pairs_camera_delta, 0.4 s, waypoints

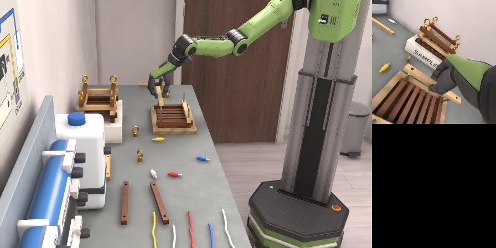R -105 -118 1757, -3 91 42, -99 3 -13, 12, tips 14 34 125, 21 61 126, 4 61 126, -10 40 66. Base. Camera 784, 5 -90 -43

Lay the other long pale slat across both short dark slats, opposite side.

position x=-1 y=+8 z=+4 rotation rx=+0.0 ry=+0.0 rz=+0.0 grip=-12 thumb thumb_x=+0 thumb_y=+12 thumb_z=-4 index index_x=+0 index_y=-5 index_z=-1 middle middle_x=+1 middle_y=-6 middle_z=-2 ring ring_x=+0 ring_y=+0 ring_z=+0 | base forward=+0 left=+0 turn_left=+0.0
